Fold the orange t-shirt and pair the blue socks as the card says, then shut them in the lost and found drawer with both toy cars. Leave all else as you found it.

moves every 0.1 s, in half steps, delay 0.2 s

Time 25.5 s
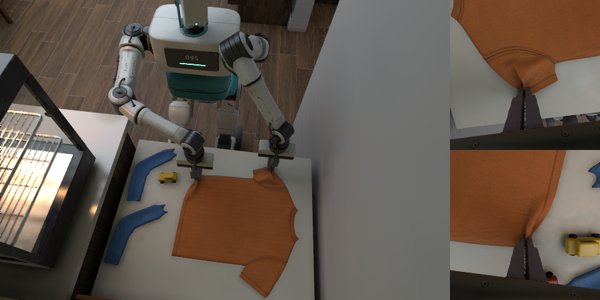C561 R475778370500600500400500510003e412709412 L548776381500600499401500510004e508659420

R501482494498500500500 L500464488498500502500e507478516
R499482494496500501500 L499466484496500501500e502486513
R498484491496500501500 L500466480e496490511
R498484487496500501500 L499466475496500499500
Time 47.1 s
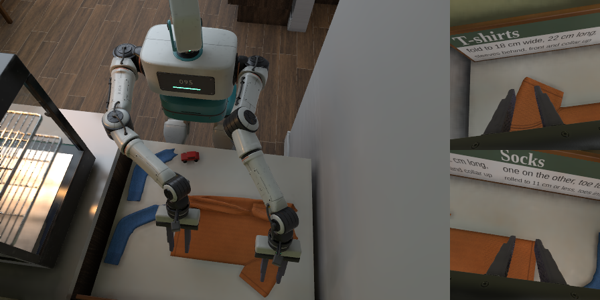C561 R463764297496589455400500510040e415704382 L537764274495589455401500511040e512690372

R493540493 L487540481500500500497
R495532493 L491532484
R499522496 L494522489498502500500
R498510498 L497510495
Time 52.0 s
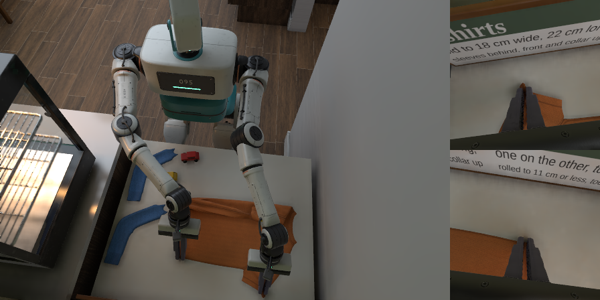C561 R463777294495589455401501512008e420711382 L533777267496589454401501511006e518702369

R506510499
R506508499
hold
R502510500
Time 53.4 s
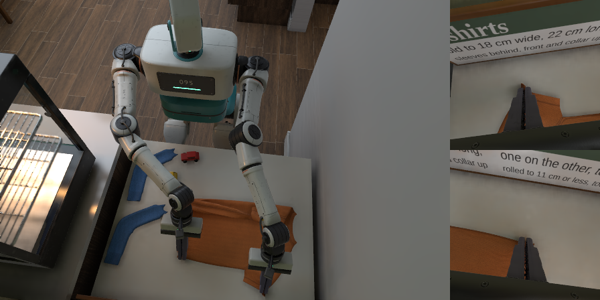C561 R465776294495587451401500511003e417710382 L533774268495588453401501511003e515698370

R499490506490500500500 L503474517496500501500
R498490508487500502500 L503474519496500501500
R498488510485500501500 L505474525496500501500
R498488512484500501500 L504472531494500499500
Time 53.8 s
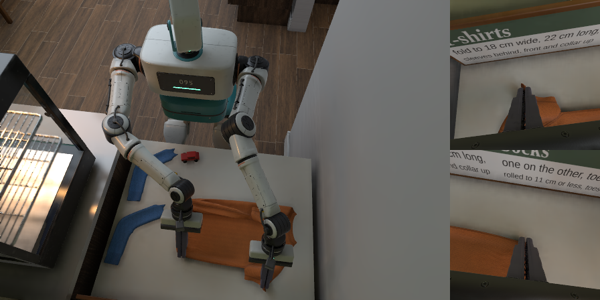C561 R464774295495583444401501511003e412709382 L534769271495586450401501511003e510692372

R499490514484500501500 L505474536494500499500
R499492514485500503500 L505478538496500501500
R499494514485500503500 L505484538496500501500
R499496516485500501500 L507488538494498501500
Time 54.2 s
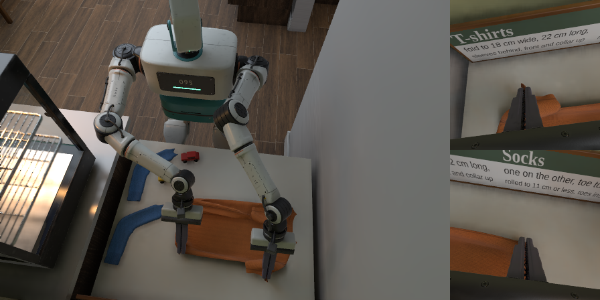C561 R464771298494575434401501511003e406707382 L535763278495584446401501511003e505682376

R499498516485500501500 L507490540492500500500e492458523
R499498516485500501500 L507492540492500500500e504452523
R499498516485500501500 L506494542492500500500e506456523
R499498516485500501500 L506496542492500500500e508460522
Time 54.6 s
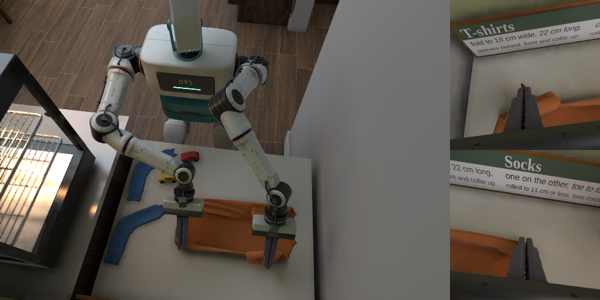C561 R464770302493566425401501510003e402706382 L536760288495580440401501511003e502671382

R499498514487500502500 L506498534494500501500e507470516
R500500510492502500500 L506498523e504482509
L502500511
L500500502500500500500
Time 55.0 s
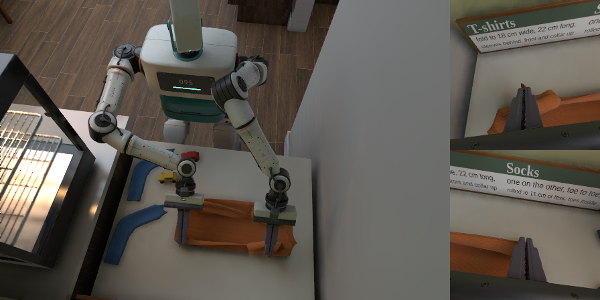C561 R464770304493559420401501510003e401707382 L538760295494577437401501510003e503665386

hold
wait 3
R499498506498500502500 L501500506
R498498510 L501502515
R499496516498500502500 L502506523e509486506
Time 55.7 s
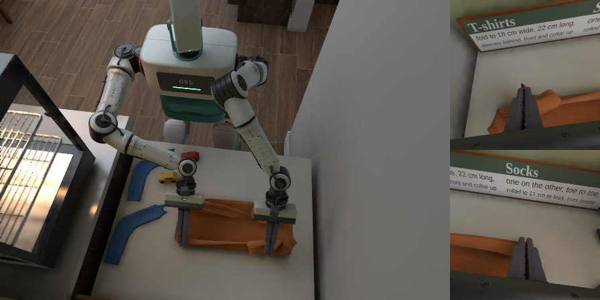C561 R464770305492559420401502511003e401707382 L538760296494577437401501511003e503664386

R499496518496500501500 L503510525
R498498520 L505512525
R499500518498500500500 L504514523
R499500518 L502520521
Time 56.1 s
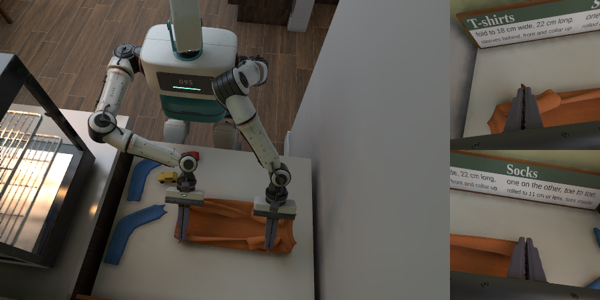C561 R464769308492556418401501510003e400706382 L538761301494577437401501511003e504662387

R501504518 L503526519502502502500
R499506516 L505532517
R499508516 L505536515500500500500
R500508512 L502532513
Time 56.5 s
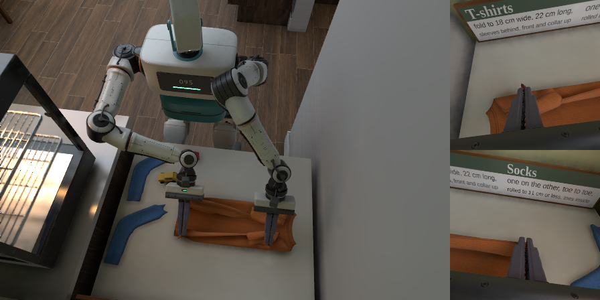C561 R464769312492556417401501510003e400706382 L539765305493577437401501511003e503663387

R500506508 L502524509
hold
hold
L500500500
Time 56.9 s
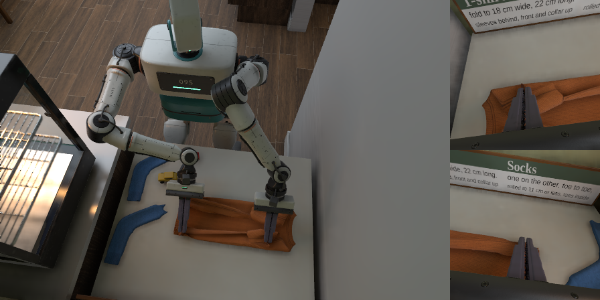C561 R464771315492556417401501510003e399707382 L539772307493577437401501511003e503667384

hold
hold
R498500500500500500537
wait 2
R500500500
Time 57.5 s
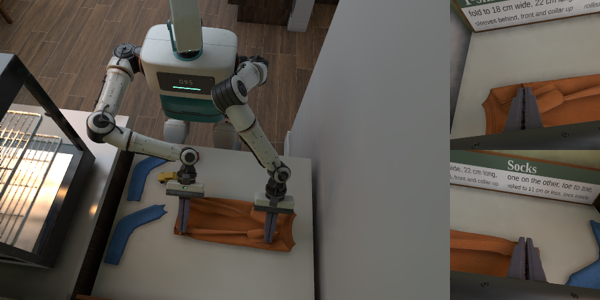C561 R463771315492556418401501510003e399707382 L539772307493577437401500511003e503667384

hold
hold
hold
hold
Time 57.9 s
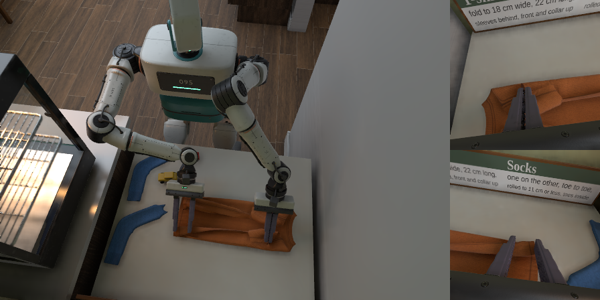C561 R463771315492556417401501510040e399707382 L539772307493577437401501511003e503667384

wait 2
R500498502
R503484507504500501500
R504470513510500500497
R503464515515500497500
R506464513520498494500
R511470506518494489500
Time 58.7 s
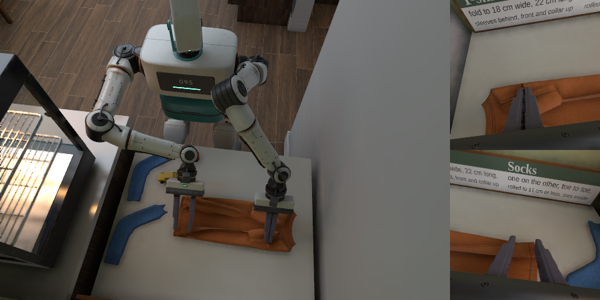C561 R464768316492559419401501510040e399704382 L539772307493577437401501511003e503667384

R514476501517492485495
R517480495516492483500
R523482494516492483500
R526486493516492483500
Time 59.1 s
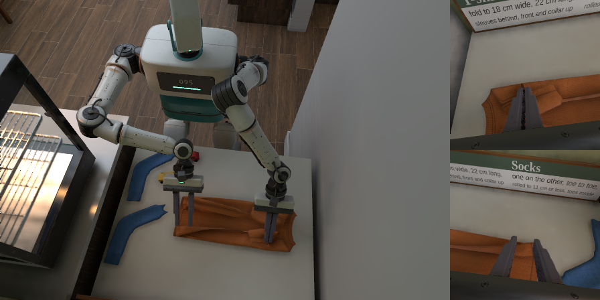C561 R466761318500569428401507507034e394700383 L539772307493577437401501511003e503667384

R526490491514492482495
R526496493514492482500
R528498493514492482497
R528500493514492482500
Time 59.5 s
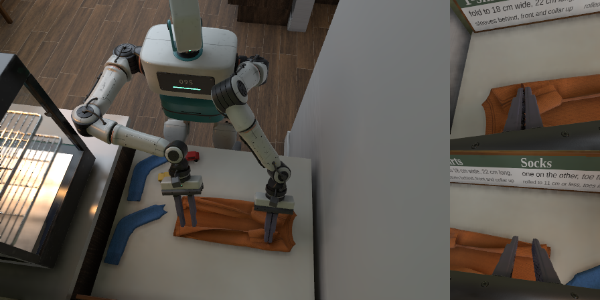C561 R471758316513576437402520503029e391700384 L539772307493577437401501511003e503667384

R528502493514492480500
R528502493512492480500
R530502493512492482495
R531504496514492482500
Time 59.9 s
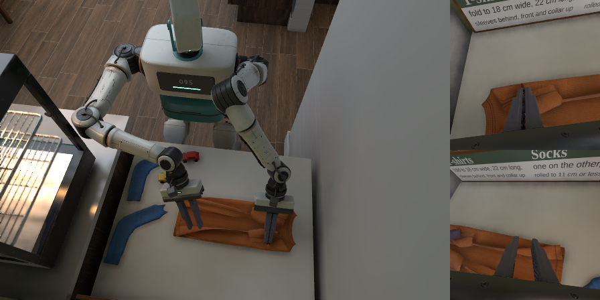C561 R477758315528580447406533500026e391703384 L539772307493577437401501511003e503667384

R531504496512494482500
R525504495509496483500
R517502495506496489500
R509502498
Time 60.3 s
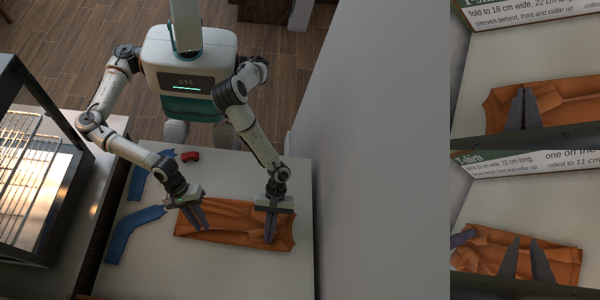C561 R484758314542580456411546499021e392707383 L539772307493577437401501511003e503667384

hold
R500500500500500500500
R500500500
hold
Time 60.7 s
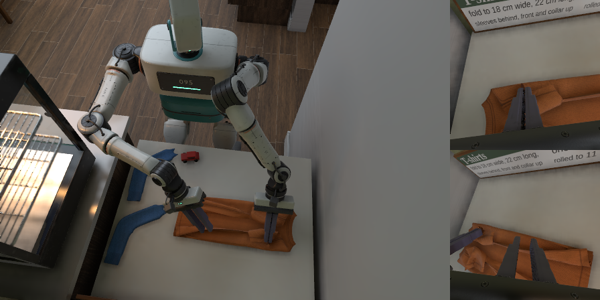C561 R486759313546579459413550498021e393709383 L539772307493577437401501511003e503667384

L500504500502500500500
L500510502504500499500
L500512502504500499500
L500510502504500499500
hold
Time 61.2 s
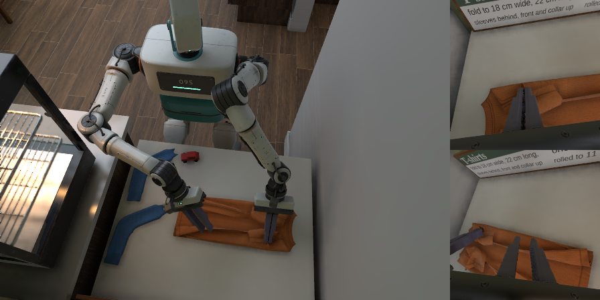C561 R486759313546579459413550498021e393709383 L539773307493578438401501511003e503667384

L500502500
L500502500
hold
hold
hold
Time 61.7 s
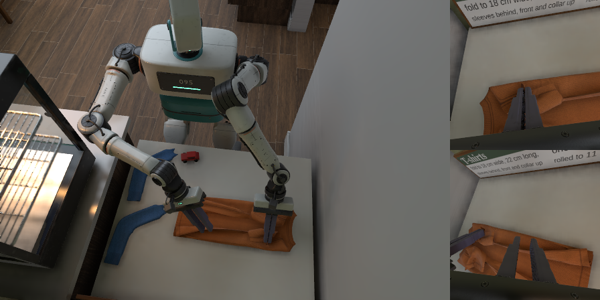C561 R486759313546579459413550498021e393709383 L539774308494579440401501511003e503668383

R500500500500500500515 L500500500502500500533
hold
hold
hold
hold
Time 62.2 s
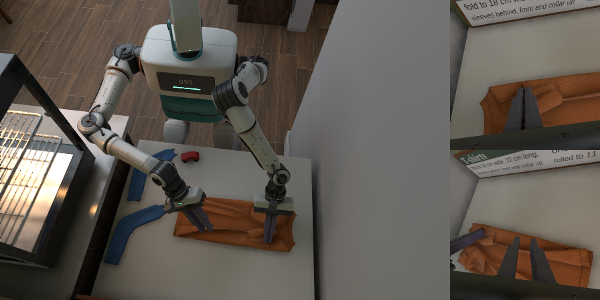C561 R486759313546579459413550498024e393709383 L539774308494580440401501511008e504668383

hold
hold
hold
hold
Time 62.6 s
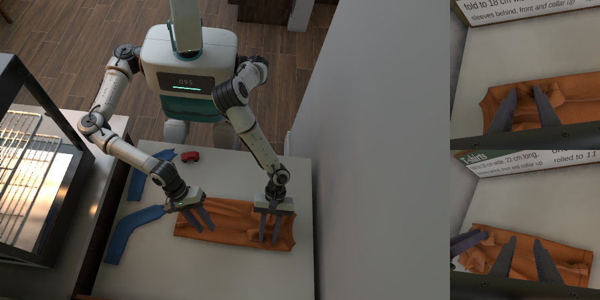C561 R486759313546579459413550498036e393709383 L539774308494580440401501511036e504668383

hold
R496500501502500502500 L502492502502500500500
R491502506505500505500 L501476506506500499500
R484502511508500510497 L502458513513500498504
R475502514514500513500 L505446517516500499500e506456532
R472504517515500515500 L514442525519498497500e507460530
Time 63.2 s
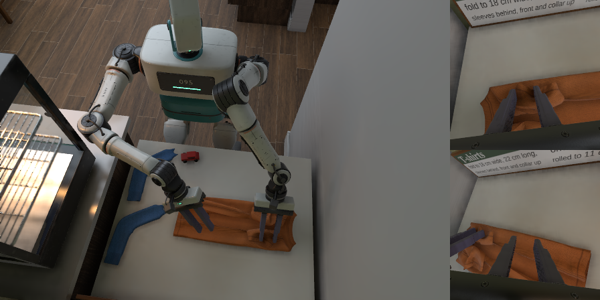C561 R485759314545580461413548499036e393709383 L540772308494581442401501511036e504665385

R472504517515500517500 L522446533523498498500e503470525
R470502517515500517500 L531450539523500498500e499482516
R472504517515500517500 L540456546525500499500e498490510
R472504517515500517500 L543458551525498499500e500492508
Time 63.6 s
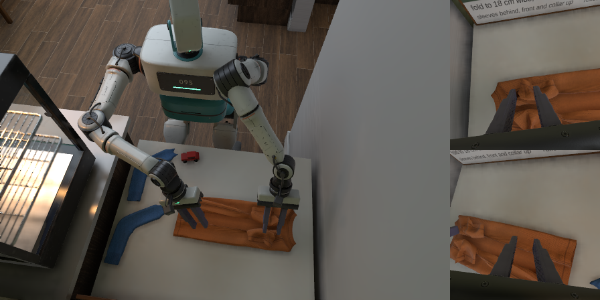C561 R480760317536588469408538504033e396705383 L542760313495588454401500511036e505657391

R472506519515502515500 L542464555523498496500e505492507
R470508519515502515500 L538470556521500498500
R470510519515502517500 L534474557521500498500
R474514519513502517500 L531478559519500497500
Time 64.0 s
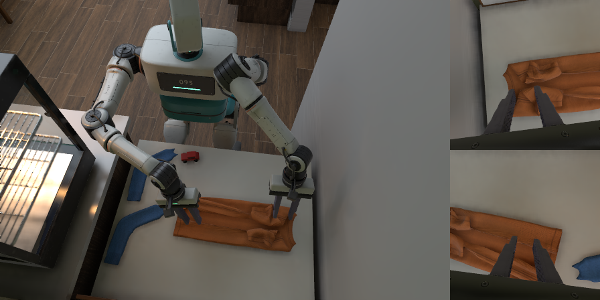C561 R474761321524595480404526508033e399702382 L551751324497595470400500510040e505655393

R476516518513504517500 L531480563516500499500
R476522518515504517500 L530482565516500499500
R478530520515502517500 L532484567519500497500e507488507
R480534519513502515500 L527488560516500499500
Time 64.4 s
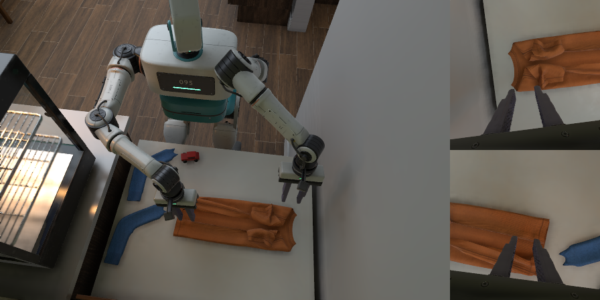C561 R467763325512599490402513512033e403701382 L558745338498599483400500510040e506653395

R487532514508504510500 L520494547512500500500
R495524507505502505500 L511498529
L504500513502500498500
hold
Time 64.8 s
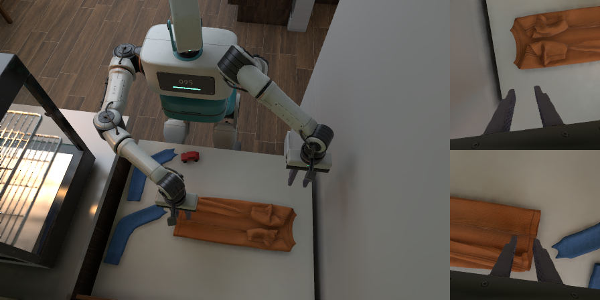C561 R464770329501600499401502515033e408703382 L564743350499600494400499510040e508651396

hold
hold
R500506498500500502500
R501514494
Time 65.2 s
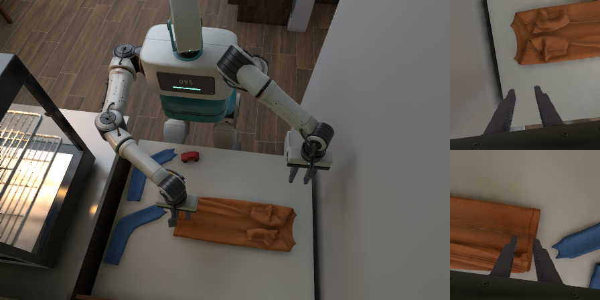C561 R463771329501600500401501515033e409704382 L565743352500600495400500510040e507651396

R502518492
R502516492
R502514492
R502514492
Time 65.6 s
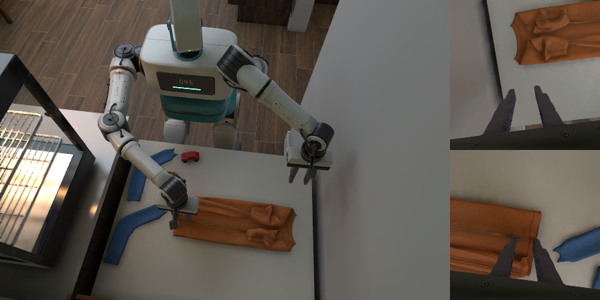C561 R463775328500600500401500515033e411705382 L565743352500600495400500510040e507651396

R501510494500500500497
R500504498500500500509
hold
hold
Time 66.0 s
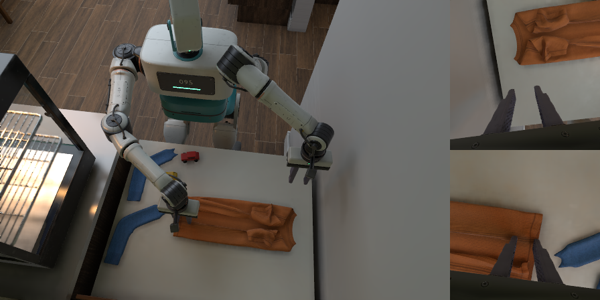C561 R464777326500600500401500515033e413707382 L565743352500600495400500510040e507651396

hold
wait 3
R500504500
R500506500
R500508500
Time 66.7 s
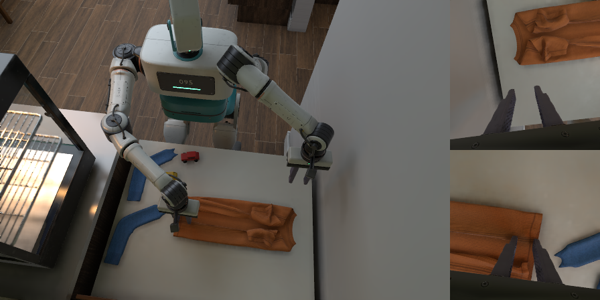C561 R464777327500600500401500515032e413707382 L565743352500600495400500510040e507651396

R500508500
hold
hold
hold
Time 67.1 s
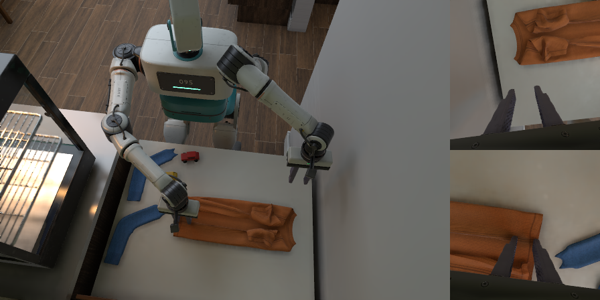C561 R464778327500600500401500515032e413707382 L565742352500600495400500510040e507651396

R500506500
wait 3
R500506500500500500495
hold
hold
R500508500
hold
R500506500
R500506500502500500494
R502506500
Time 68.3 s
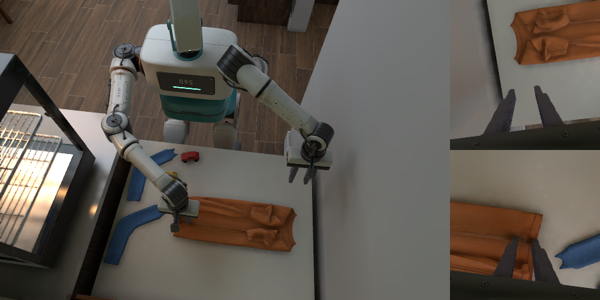C561 R464778326500600500401500515027e413707382 L565742352500600495400500510040e507651396

R504506501500500500494
R506506501
R506506501500500500492
R506508499
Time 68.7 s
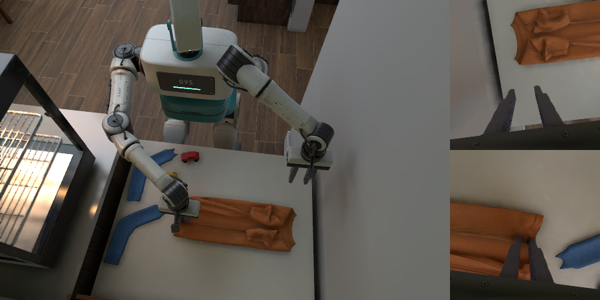C561 R464778326499600500401499515016e413707382 L565743352500600495400500510040e507651396

R504506499502500500495
R506506501
R506508501
R506508501
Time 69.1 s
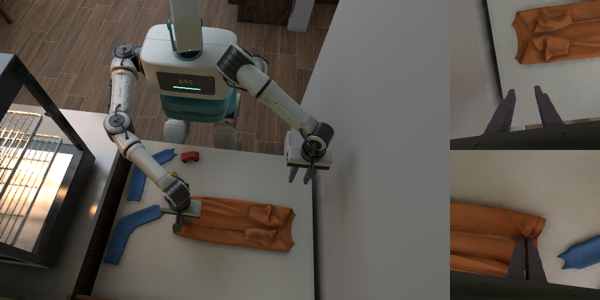C561 R465778326499600500401499515003e415707382 L565743352500600495400500510040e507651396

R506508501
hold
hold
hold
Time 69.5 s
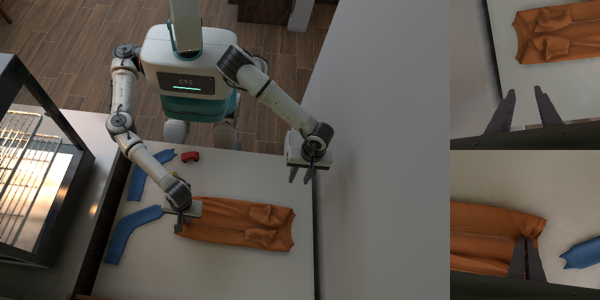C561 R466778326499600500401499515003e416707382 L565742352500600495400500510040e507651396

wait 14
R502492500500500498500
R506484501498500498500
R508470500498500498500
R513460498498500498500
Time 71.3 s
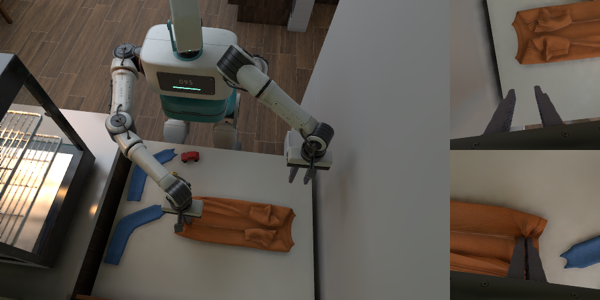C561 R467776326500600500401500515003e416707382 L565743352500600495400500510040e507651396

R516456499496500497500
R518458499496500497500
R519460497494500497500
R523460496491500494500
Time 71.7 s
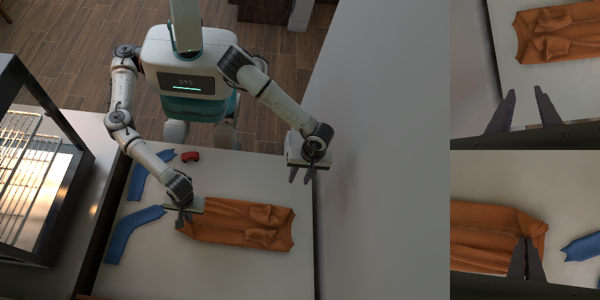C561 R470768326502600497401502515003e416703382 L565743352500600495400500510040e507651396

R527462495489500494500
R531462496489500494500
R535464497489500496500
R538466495489500496500
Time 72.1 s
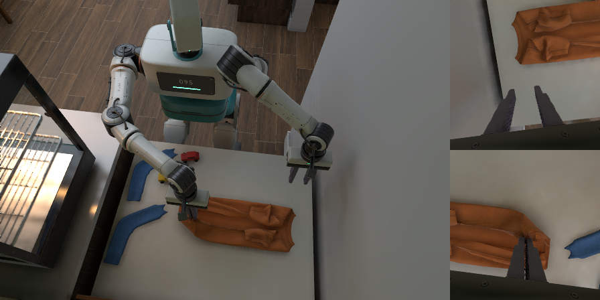C561 R475759325505599491401507515003e416698382 L565743352500600495400500510040e507651396

R538470495489500494500
R540474495487500493500
R539478497487500493500
R542480496487500491500
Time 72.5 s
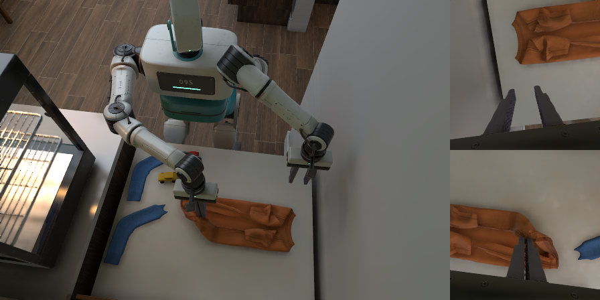C561 R483752324509598482402512514003e418695383 L565743352500600495400500510040e507651396

R542482494488498490500
R544482494486498489500
R548484495485500491500
R550484495487500491500
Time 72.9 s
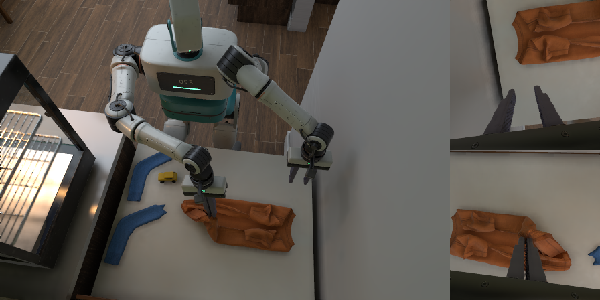C561 R493748323516595471403520512003e420693384 L565743352500600495400500510040e507651396

R548488495487500491500
R546490495485500491500
R540494495489500492500
R529496497493498495500
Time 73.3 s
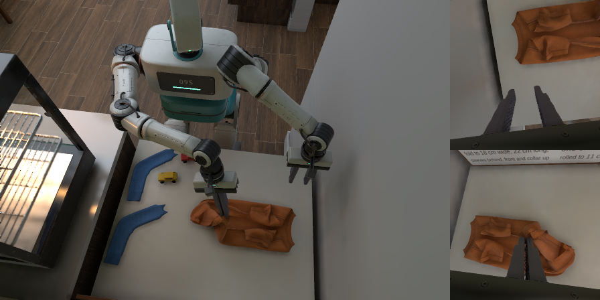C561 R504745322521590462404527510003e424692385 L565743352500600495400500510040e507651396

R515498499
R504500499498500498500
hold
R498500500500500500500
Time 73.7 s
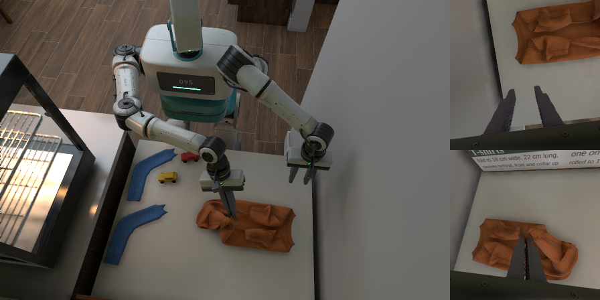C561 R508744322524588459405530508003e426692385 L565743352500600495400500510040e507651396

hold
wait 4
R496500499500502500500 L496500497 B500500501
R493500497 L493500495500502500500 B500500505
R491500496 L493500493 B500500510
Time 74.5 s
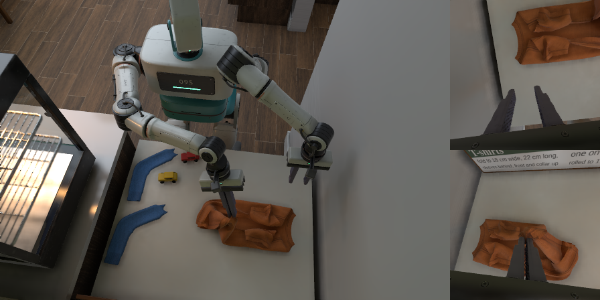C561 R508744322524588459405530509003e426692385 L565743352500600495400500510040e507651396

R492502498 L495500495 B500500513
R494502499500502500500 L493500494500502500500 B500500512
R490500498 L491500494 B500500508
R486498497500504500500 L490500491500502500500
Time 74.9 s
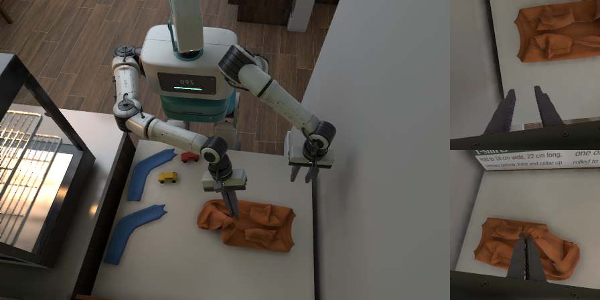C561 R511744323525588460405530507003e427692383 L567743354500600495400500508040e508651398

R483500494 L488500489500504500500
R487500495500502500500 L490500489
R490500498 L494500492
hold
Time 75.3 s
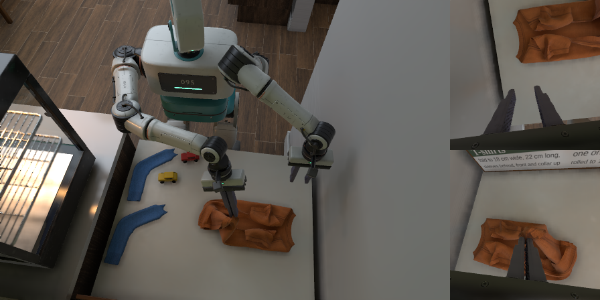C561 R508744322524588459405530508003e425692382 L565743352500600495400500509040e508652398

R500500500
hold
hold
hold
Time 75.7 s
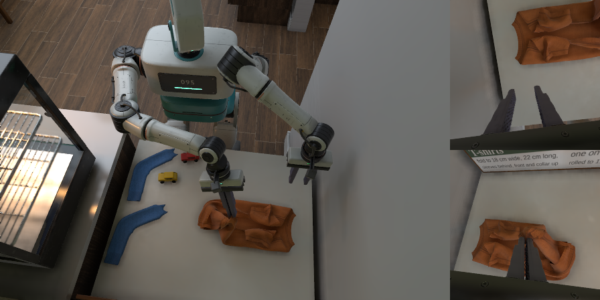C561 R508744322524588459405529508003e424692382 L565743352500600495400500509040e507652397

L500500500
hold
Le514486509
Le525476518
L494498499e517480516
L484498496e498492510
L471496491e484500507
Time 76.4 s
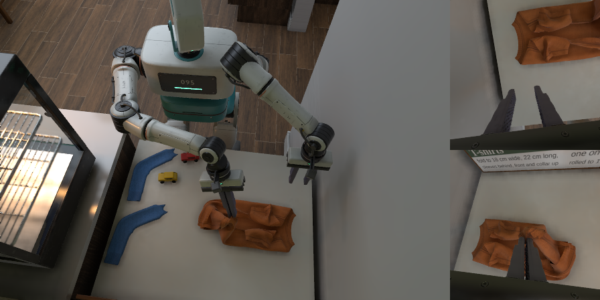C561 R508744322524588459405529508003e424692382 L565743352500600495400500509040e511648400

L461494489e477500509
L454492487e482494516
L452492487e489490520
L456492486e494490517
